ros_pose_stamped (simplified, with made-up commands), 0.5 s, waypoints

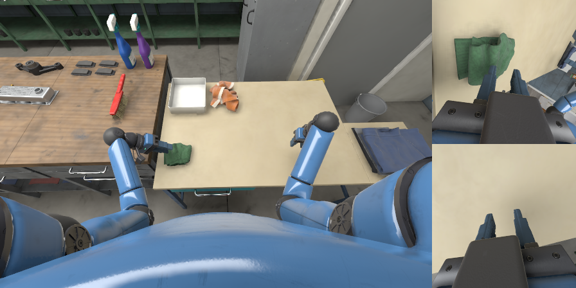R 454 -405 901, 17 -3 -99, -19 -98 0, 35. L 473 198 888, 10 -71 -70, 6 -70 72, 28. Base. Camera 95 -4 1596, 48 -3 -88, -6 -100 0
right_pose: {position: {x: 0.4543, y: -0.4054, z: 0.9013}, orientation: {x: 0.991, y: -0.097, z: 0.086, w: 0.007}}
right_gripper: {position: 0.0351}
left_pose: {position: {x: 0.4734, y: 0.1984, z: 0.8880}, orientation: {x: 0.920, y: 0.044, z: 0.034, w: 0.387}}
left_gripper: {position: 0.0279}
base: {forward: 0.0000, left: 0.0000, turn_left: 0.000}

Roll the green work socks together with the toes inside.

right_pose: {position: {x: 0.4543, y: -0.4056, z: 0.9012}, orientation: {x: 0.991, y: -0.097, z: 0.086, w: 0.007}}
left_pose: {position: {x: 0.4743, y: 0.1967, z: 0.9037}, orientation: {x: 0.960, y: 0.055, z: 0.089, w: 0.261}}
left_gripper: {position: 0.0509}
base: {forward: 0.0001, left: 0.0000, turn_left: 0.000}
